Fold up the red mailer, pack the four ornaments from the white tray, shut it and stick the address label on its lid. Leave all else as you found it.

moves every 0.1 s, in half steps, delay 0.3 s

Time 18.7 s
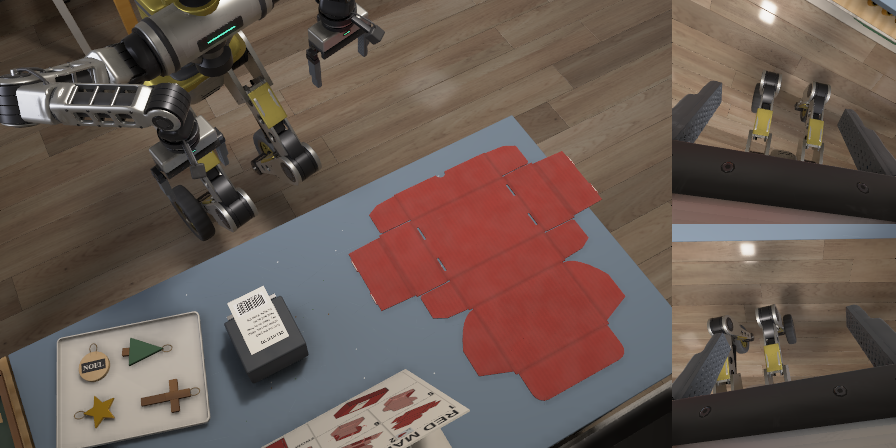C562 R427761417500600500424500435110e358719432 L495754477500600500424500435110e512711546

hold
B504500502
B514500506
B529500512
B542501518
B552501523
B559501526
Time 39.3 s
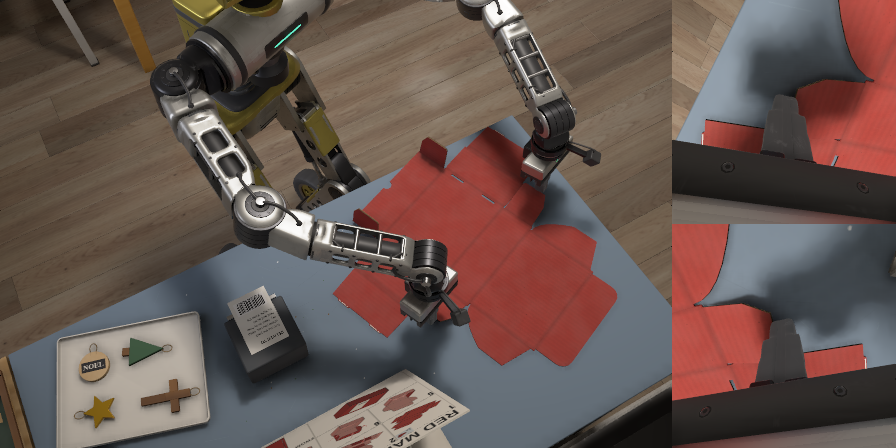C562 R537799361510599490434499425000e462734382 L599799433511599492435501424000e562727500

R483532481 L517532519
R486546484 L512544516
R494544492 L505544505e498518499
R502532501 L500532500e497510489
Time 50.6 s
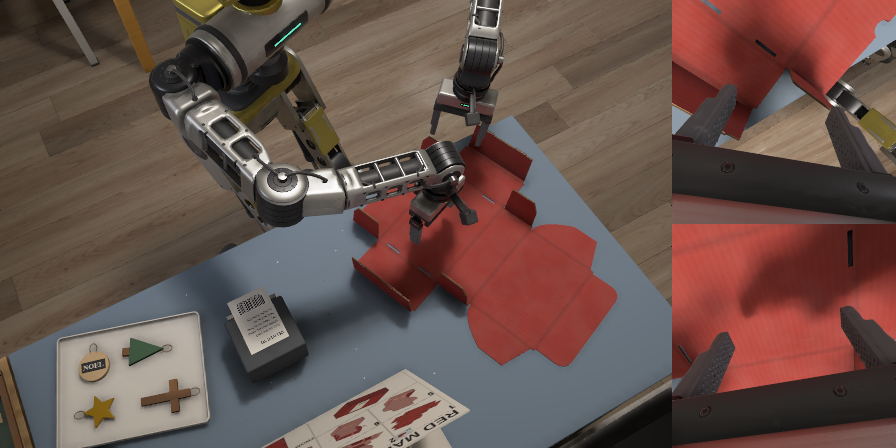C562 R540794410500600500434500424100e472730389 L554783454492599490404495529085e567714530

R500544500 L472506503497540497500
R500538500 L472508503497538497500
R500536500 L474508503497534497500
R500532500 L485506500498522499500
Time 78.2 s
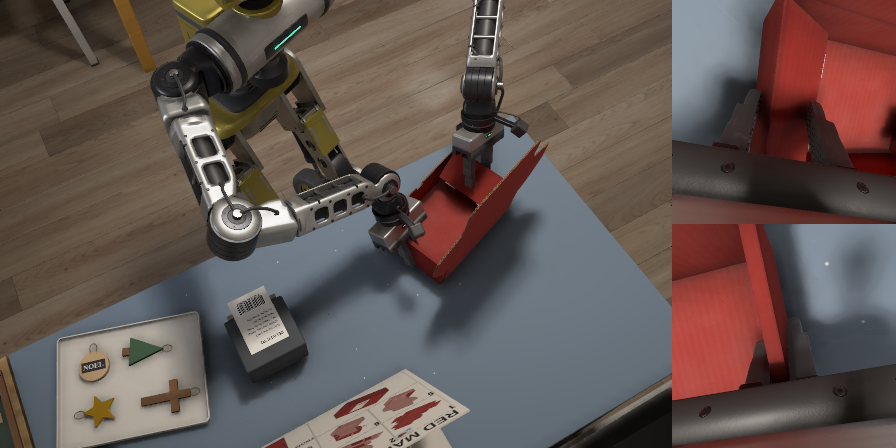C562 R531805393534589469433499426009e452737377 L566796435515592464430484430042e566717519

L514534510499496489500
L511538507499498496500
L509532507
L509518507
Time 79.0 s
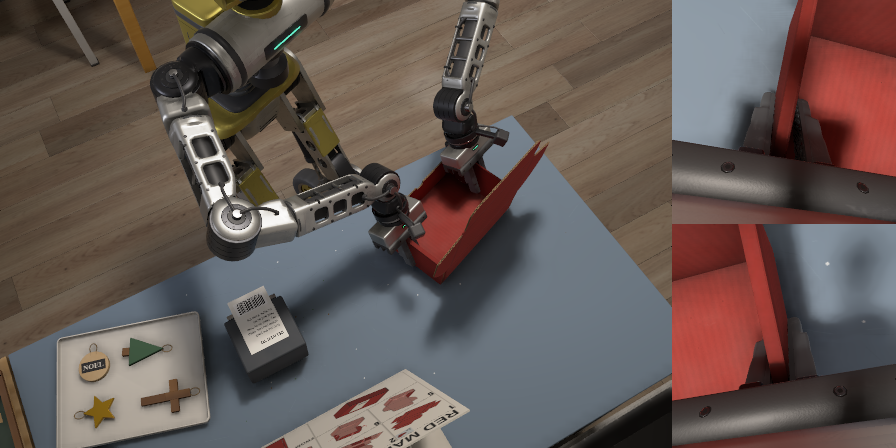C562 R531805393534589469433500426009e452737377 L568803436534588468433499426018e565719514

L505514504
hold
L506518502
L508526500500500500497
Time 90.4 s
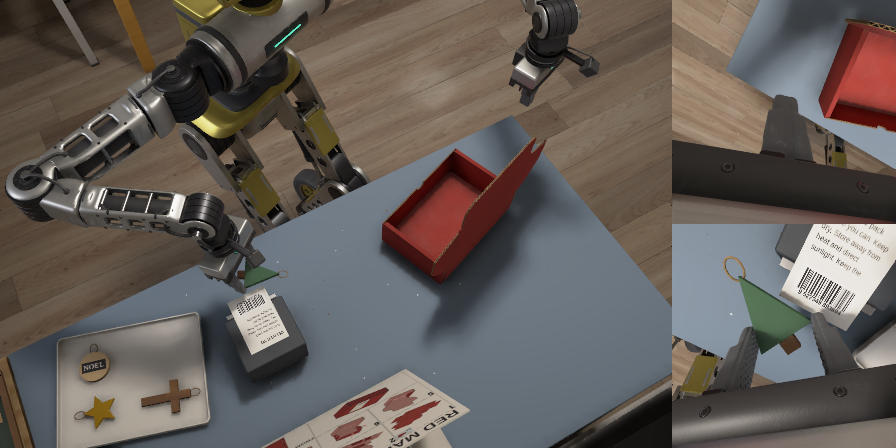C562 R456784379519598492462500408050e376731387 L585757456500600501434500425000e564704524

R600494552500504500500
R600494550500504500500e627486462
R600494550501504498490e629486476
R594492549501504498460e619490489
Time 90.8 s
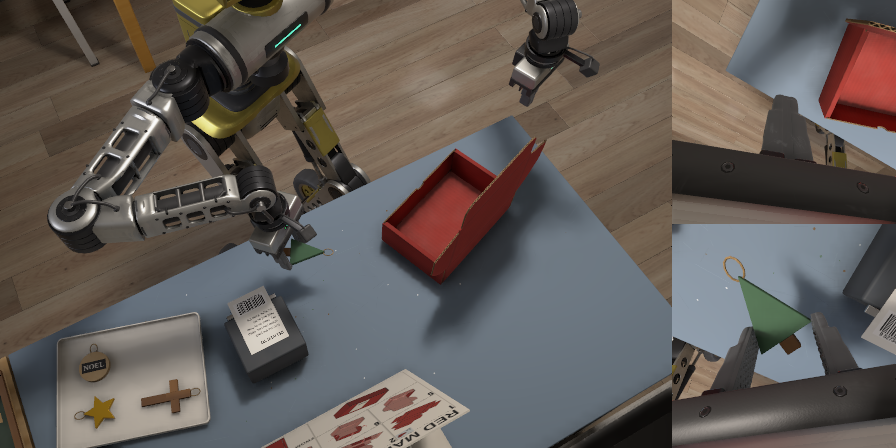C562 R477782390520598492459501409050e401730374 L585757456500600501434500425000e564704524

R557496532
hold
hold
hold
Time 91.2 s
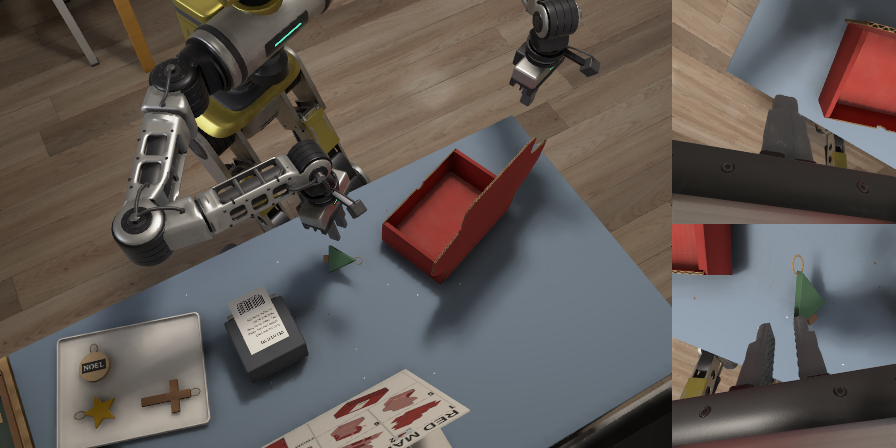C562 R496781400519598492457501410004e421727371 L585757456500600500434500425000e564704524

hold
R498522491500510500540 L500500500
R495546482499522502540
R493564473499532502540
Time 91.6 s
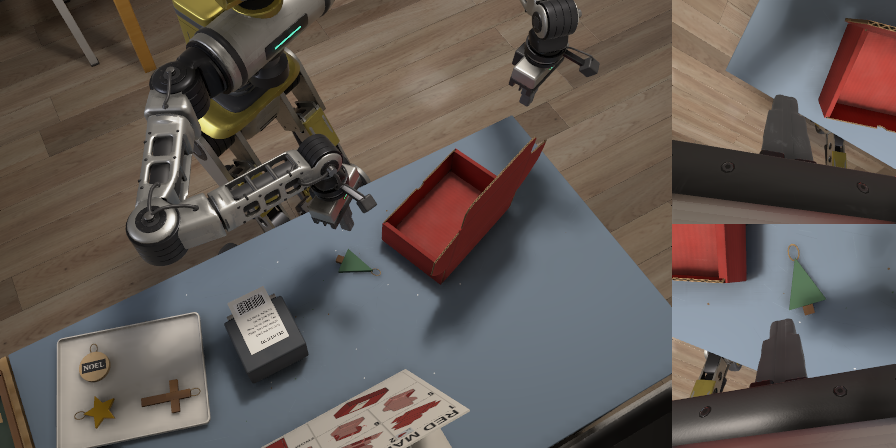C562 R498781401520598492457501410000e424727371 L585757456500600501434500425000e563705524

R493572471499534502532
R494572478500530500500
R494566484500522500500
R496552491
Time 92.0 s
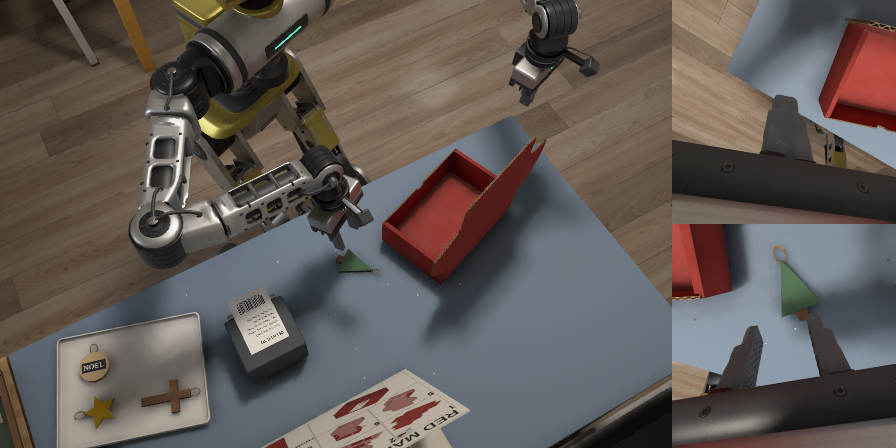C562 R497789397517598489444500417043e424731371 L585757456500600501434500425000e563705524

R499540496
R500524500
R500512500
Re502496501
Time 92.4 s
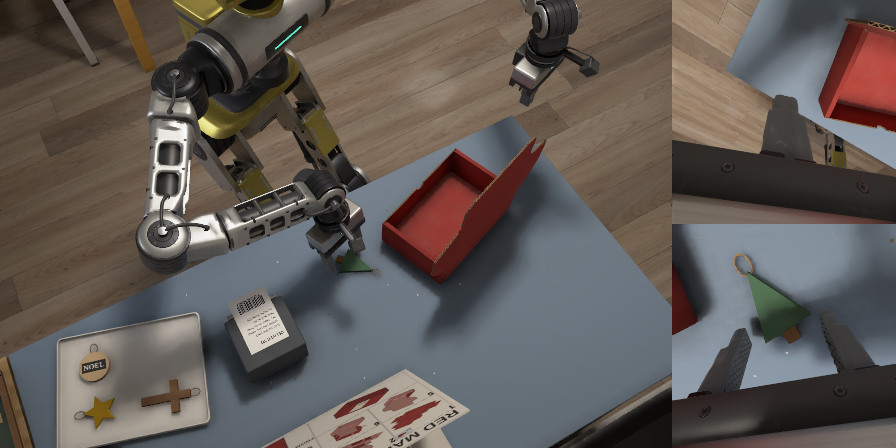C562 R496804394515598486431500427066e424738371 L585757456500600501434500425000e563705524

hold
hold
R500500500500502500460
R500500500500502500460
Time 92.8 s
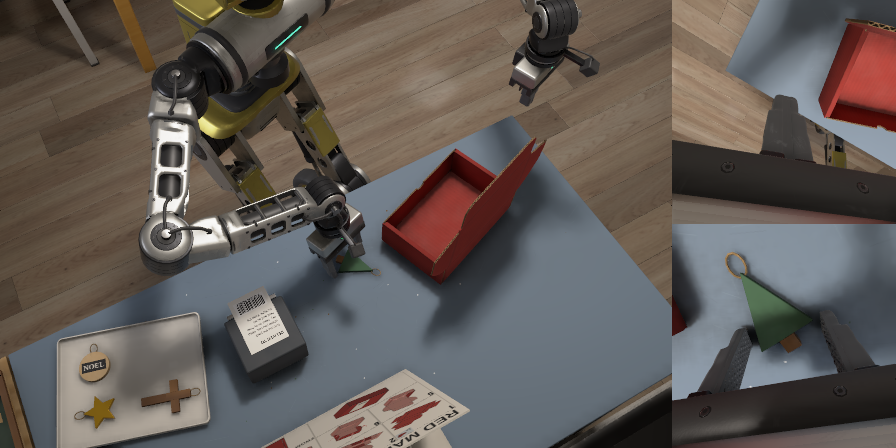C562 R496806393515598486432500427066e424738371 L585757456500600501434500425000e564704524

R500500500500500500460
R500500500500498500490
R500500500500500500490
R500500500500500500490
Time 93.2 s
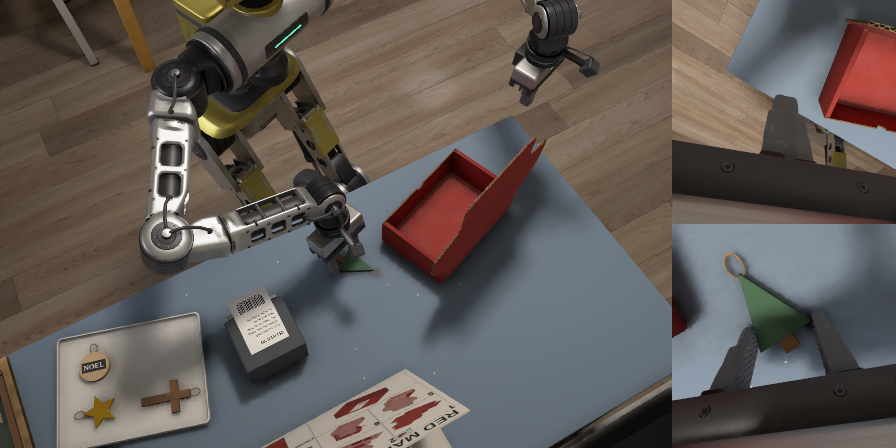C562 R496807393515598486431500428050e424738371 L585757456500600501434500425000e564705524

hold
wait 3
R500478500
R500452500500498500500
R503424503500492500500
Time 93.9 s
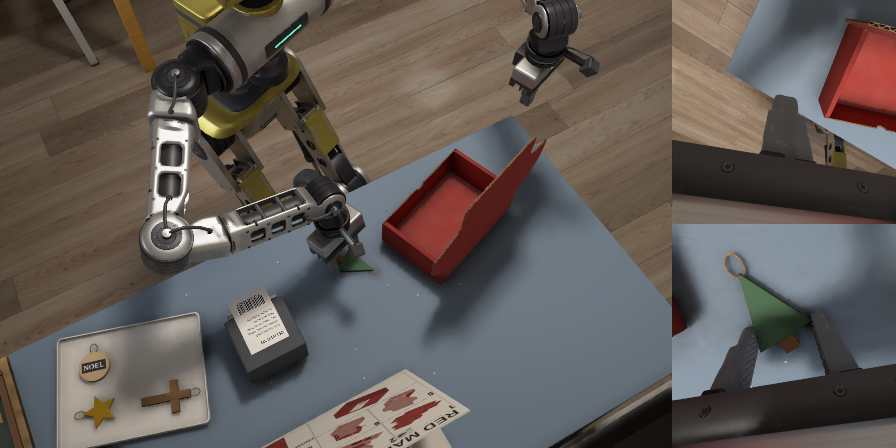C562 R496807393515598486432500427050e424738371 L585757456500600501434500425000e564705524

R511408505500486500500
R534410513500484500500e531456500 Le498500499
R555424526500484500500
R575448535499486502500
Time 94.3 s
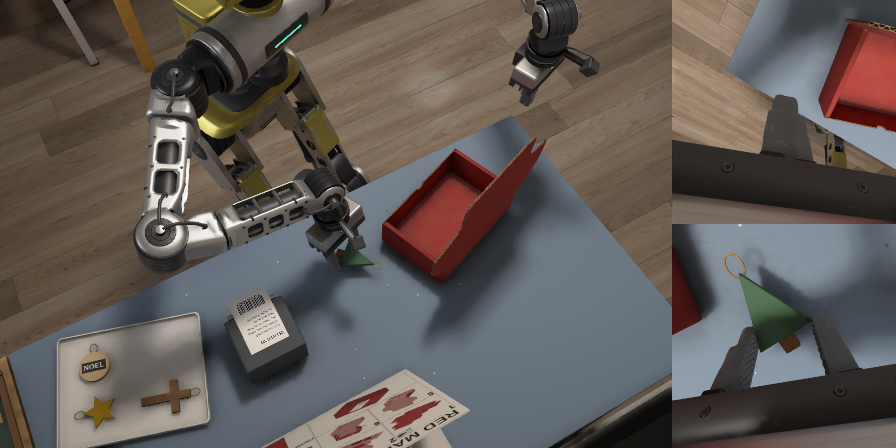C562 R496797394516598487433500425050e423735371 L585757456500600501434500425000e564705524

R588468541500486500500
R594480543500484500500
R594486543501484498500
R592502542501486498500e589494537
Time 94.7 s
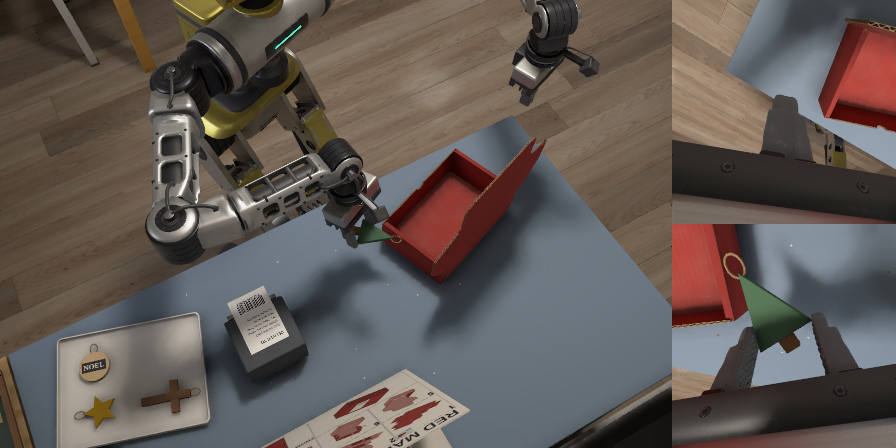C562 R509780400516598489443500418050e439726373 L585757456500600501434500425000e563704524

R586522540499488498500e582506539
R563556528499492498500e555524528
R533584515
R513594506
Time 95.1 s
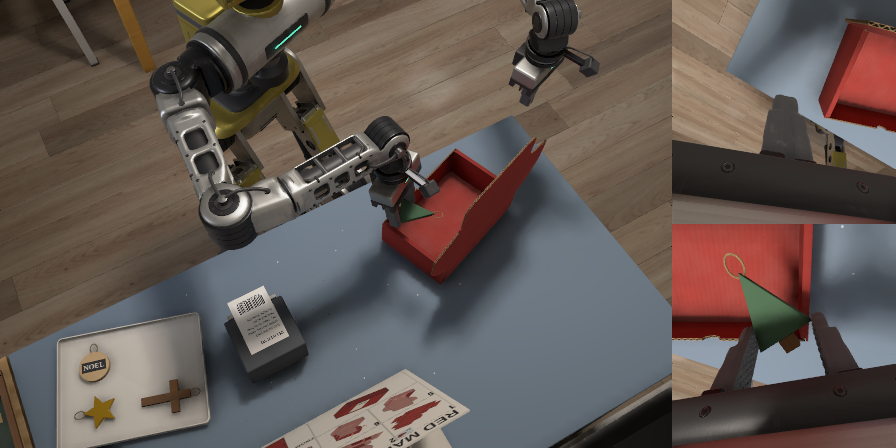C562 R529779409517598491453500412050e459726380 L585757456500600501434500425000e563705524

R504588501
R498568499
R498548499
R501528498
